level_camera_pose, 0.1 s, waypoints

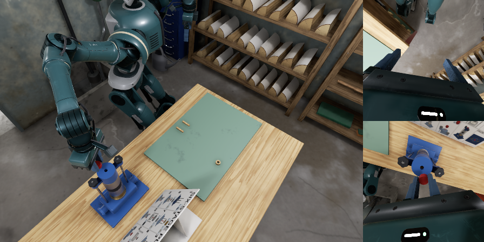R -247 643 320, 0 100 0, -15 0 -99, 23. L 49 665 1099, 0 100 0, 16 0 99, 110. Base. Camera 937, 2 79 61, 100 -2 0
R438661330500600500485500401023 L512666525500600500516500599110 B500500500

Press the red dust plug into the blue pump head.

R438661330500600500485500401000
